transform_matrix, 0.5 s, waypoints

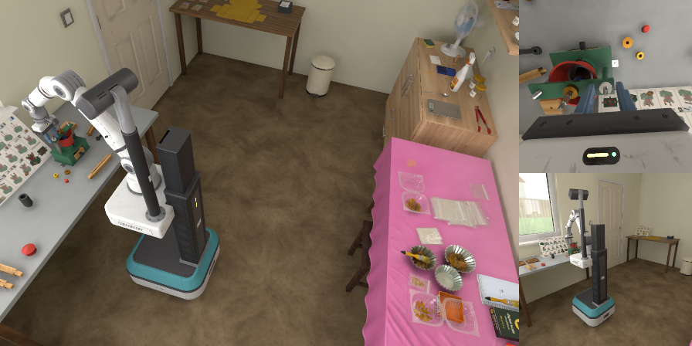R 607 -78 182, 0 0 -100, 0 100 0, 36. Base. Camera -667 831 1441, 12 -63 -77, -96 -27 7
matrix: -1.000 -0.002 -0.002 0.607 -0.002 1.000 -0.003 -0.078 0.002 -0.003 -1.000 0.182; gripper: 0.036
base: 0.000 0.000 0.000

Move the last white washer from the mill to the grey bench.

matrix: -1.000 -0.002 -0.011 0.607 -0.002 1.000 -0.001 -0.078 0.011 -0.001 -1.000 0.182; gripper: 0.000
